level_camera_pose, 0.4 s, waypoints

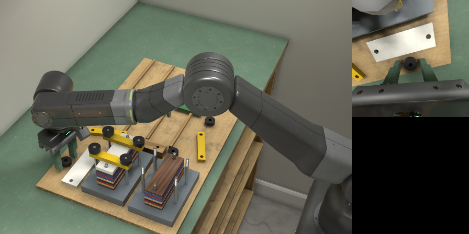R -255 975 924, 0 100 0, -57 0 -82, 43. Base. Camera 1008, 2 66 75, 100 -3 0
R436744481500600500443500418043 B500500500

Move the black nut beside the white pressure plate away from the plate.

R436745481500600500443500418021
